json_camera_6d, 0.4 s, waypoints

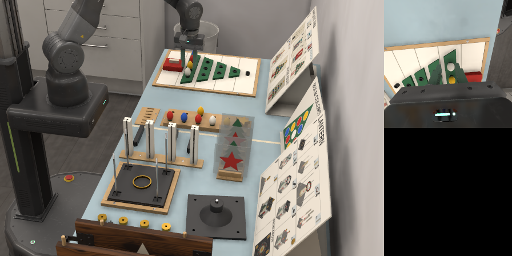R -12 -249 2021, -3 81 58, -98 -12 13, 33. Base. Camera 1041, 2 -82 -57
{"arm": {"position": [-0.012, -0.249, 2.021], "rotation": [-0.175, 0.570, -0.802, -0.984, -0.123, 0.128], "gripper": 0.033}, "base": [0.000, 0.000, 0.000]}

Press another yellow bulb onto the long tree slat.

{"arm": {"position": [0.014, -0.165, 1.901], "rotation": [-0.176, 0.563, -0.808, -0.984, -0.123, 0.128], "gripper": 0.036}, "base": [0.000, 0.000, 0.000]}
